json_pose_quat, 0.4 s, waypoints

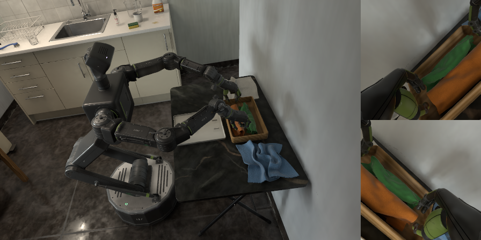R 700 -119 72, 9 0 -100, 98 17 9, 28, tips 15 25 124, 24 68 125, 6 68 125, -10 40 66, -21 39 59. L 693 115 71, 9 1 -100, -99 12 -8, 27, tips 15 -26 124, 24 -68 125, 6 -68 125, -10 -40 66, -22 -40 60. Base. Camera 525 -1088 1029, -10 74 -66, 99 0 -15
{"right": {"position": [0.700, -0.119, 0.072], "rotation": [0.034, 0.642, 0.765, 0.027], "gripper": 0.028, "thumb": [0.015, 0.025, 0.124], "index": [0.024, 0.068, 0.125], "middle": [0.006, 0.068, 0.125], "ring": [-0.010, 0.040, 0.066], "little": [-0.021, 0.039, 0.059]}, "left": {"position": [0.693, 0.115, 0.071], "rotation": [0.035, -0.662, 0.749, -0.024], "gripper": 0.027, "thumb": [0.015, -0.026, 0.124], "index": [0.024, -0.068, 0.125], "middle": [0.006, -0.068, 0.125], "ring": [-0.010, -0.040, 0.066], "little": [-0.022, -0.040, 0.060]}, "base": [0.000, 0.000, 0.000]}

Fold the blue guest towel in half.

{"right": {"position": [0.710, -0.125, 0.122], "rotation": [0.000, 0.632, 0.775, 0.002], "thumb": [0.015, 0.025, 0.125], "index": [0.024, 0.068, 0.126], "little": [-0.022, 0.040, 0.058]}, "left": {"position": [0.704, 0.122, 0.122], "rotation": [0.003, -0.648, 0.762, 0.001], "ring": [-0.010, -0.040, 0.065]}}
